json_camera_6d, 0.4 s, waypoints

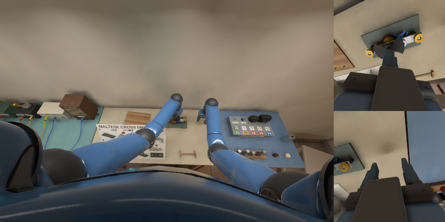R 278 70 949, 0 51 86, 100 7 -4, 60. L 60 41 941, 0 51 86, 85 45 -27, 0. Base. Camera 941, 0 -51 -86
{"right": {"position": [0.278, 0.070, 0.949], "rotation": [0.084, -0.855, 0.511, 0.997, 0.071, -0.044], "gripper": 0.060}, "left": {"position": [0.060, 0.041, 0.941], "rotation": [0.525, -0.733, 0.433, 0.851, 0.452, -0.268], "gripper": 0.000}, "base": [0.000, 0.000, 0.000]}

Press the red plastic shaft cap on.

{"right": {"position": [0.277, 0.070, 0.949], "rotation": [0.074, -0.857, 0.511, 0.997, 0.063, -0.039], "gripper": 0.060}, "left": {"position": [0.059, 0.049, 0.953], "rotation": [0.525, -0.733, 0.433, 0.851, 0.452, -0.268], "gripper": 0.000}, "base": [0.000, 0.000, 0.000]}
